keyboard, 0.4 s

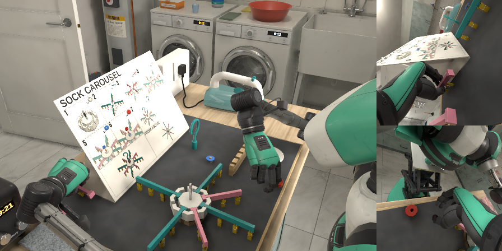R 202 591 689, 1 100 0, 35 -1 -94, 25, tips 15 27 124, 23 67 125, 7 67 125, -10 41 66, -21 39 59. L -294 595 680, -28 78 56, -48 39 -79, 5, tips 15 -35 124, 24 -54 125, 6 -55 125, -10 -40 66, -21 -39 60. Base. Camera 648, 0 52 86, 100 0 0

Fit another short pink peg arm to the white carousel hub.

L> d8 r22 s14 x5 thumb 2 -14 -7 index -2 8 -4 middle -1 6 -3 ring 0 0 -4 little 1 -1 -4
